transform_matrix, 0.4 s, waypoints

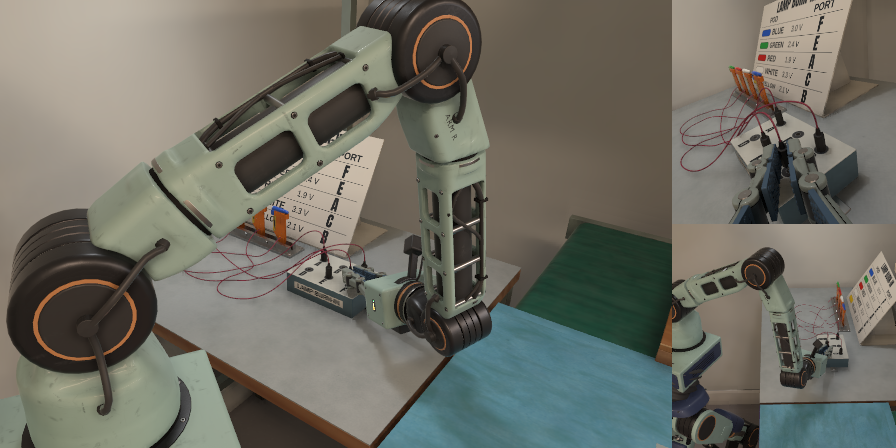R 308 -402 74, 96 2 -28, 2 -100 1, 10. Camera -408 -28 554, 82 -38 -43, -41 -91 2
matrix: 0.279 0.022 0.960 0.308 0.019 -1.000 0.017 -0.402 0.960 0.013 -0.280 0.074; gripper: 0.010

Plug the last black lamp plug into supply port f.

matrix: 0.280 0.022 0.960 0.308 0.019 -1.000 0.018 -0.402 0.960 0.013 -0.281 0.061; gripper: 0.000
